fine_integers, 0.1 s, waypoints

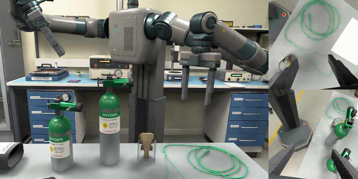R 517 18 436, -44 27 -86, 52 85 0, 99. L 280 506 288, 0 -1 -100, 7 100 -1, 79. Base. Camera 946 774 472, -75 -63 -22, -65 76 2
51667,1789,43555,-7131,-25145,-1945,9902,27998,50615,28780,1100,31381,-140,7901,0,0,0

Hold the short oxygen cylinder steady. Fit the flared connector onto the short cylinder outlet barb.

56776,3492,39555,-8941,-22939,-3328,8802,22478,52493,20780,1376,31430,-44,6201,-12,2,-1
